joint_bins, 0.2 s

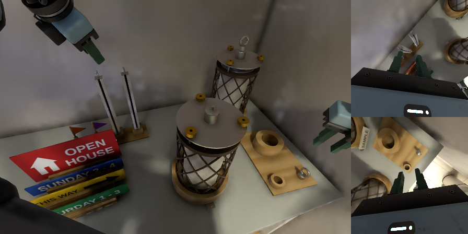R joints 132 48 -111 99 -83 73 59, 549 -262 996, 16 5 -99, -17 -98 -8, 30. L joints 133 64 -80 115 -96 98 -157, 496 339 1177, 49 10 -87, -36 -88 -30, 36. Torso joints 438. Base. Head 18 44. Camera 175 25 1353, 68 22 -70, 31 -95 0

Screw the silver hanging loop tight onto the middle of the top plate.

118 124 127 112 129 129 87 69 128 128 128 128 128 128 128 84 128 128 128 128 128 128
